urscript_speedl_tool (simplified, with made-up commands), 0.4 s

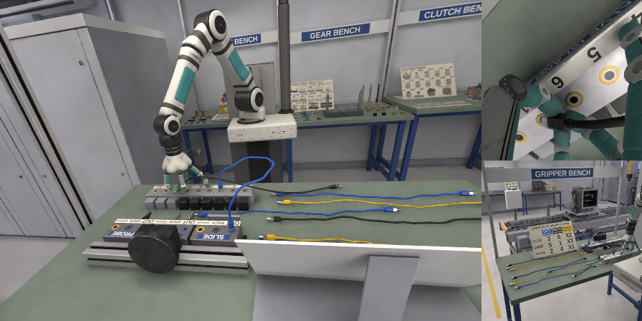R -269 418 727, 0 100 0, -23 0 -97, 8, tips 0 -14 132, 90 -29 145, 5 7 132, -8 12 132, -97 -32 142. Base. Camera 473, -4 41 91, 99 11 0

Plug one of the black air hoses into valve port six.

speedl(in_tool([-0.001, -0.001, 0.009, 0.00, 0.00, 0.00]), a=5)
rq_move(255)
set_thumb([0.000, -0.006, 0.004])
set_index([0.000, 0.000, 0.000])
set_middle([0.003, 0.005, 0.004])
set_ring([-0.004, 0.004, 0.006])
set_little([0.000, 0.000, 0.000])
set_base([0.000, 0.000, 0.000])
